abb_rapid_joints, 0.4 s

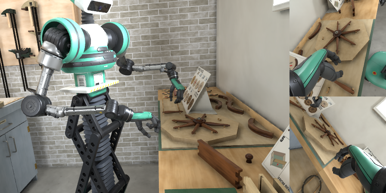R joints -22 22 -11 118 50 -38 -50, 367 -102 946, 36 20 -91, 58 71 39, 26, tips 15 26 124, 24 67 125, 6 67 125, -10 40 66, -21 39 60. L joints -25 45 19 113 67 -72 -15, 317 356 973, -27 -14 -95, -91 36 20, 26, tips 15 -26 124, 24 -67 126, 7 -67 125, -10 -40 66, -21 -39 59. Torso joints 446. Base. Camera 775 -974 1344, -43 87 -23, 90 43 -7
T_ROB_R: MoveAbsJ [-22.1,22.2,-10.7,118.0,50.2,-37.9,-49.7], vmax, fine, tool0;
T_ROB_R: g_MoveTo 26.2;
T_ROB_R: Set_thumb [14.7,26.1,124.1];
T_ROB_R: Set_index [23.7,67.3,125.3];
T_ROB_R: Set_middle [6.4,67.4,124.9];
T_ROB_R: Set_ring [-10.0,40.2,66.5];
T_ROB_R: Set_little [-21.4,39.1,59.9];
T_ROB_L: MoveAbsJ [-25.5,44.9,18.5,112.6,66.7,-72.1,-15.2], vmax, fine, tool0;
T_ROB_L: g_MoveTo 25.7;
T_ROB_L: Set_thumb [14.7,-26.5,124.4];
T_ROB_L: Set_index [23.5,-67.1,125.5];
T_ROB_L: Set_middle [6.5,-67.2,125.2];
T_ROB_L: Set_ring [-9.8,-40.4,65.8];
T_ROB_L: Set_little [-21.3,-39.0,59.2];
Set_torso [445.9];
Set_base [0.0,0.0,0.0];

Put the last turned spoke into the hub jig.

T_ROB_R: g_MoveTo 26.1;
T_ROB_R: Set_thumb [14.6,26.6,124.2];
T_ROB_R: Set_index [23.7,67.5,125.1];
T_ROB_R: Set_middle [6.5,67.5,124.9];
T_ROB_R: Set_ring [-10.1,40.5,65.8];
T_ROB_R: Set_little [-20.9,39.1,59.7];
T_ROB_L: MoveAbsJ [-30.9,44.0,23.9,109.9,76.9,-70.5,-41.5], vmax, fine, tool0;
T_ROB_L: Set_thumb [14.3,-26.3,124.4];
T_ROB_L: Set_ring [-9.9,-41.0,65.1];
T_ROB_L: Set_little [-21.1,-38.8,58.6];
Set_base [0.0,-0.2,0.0];
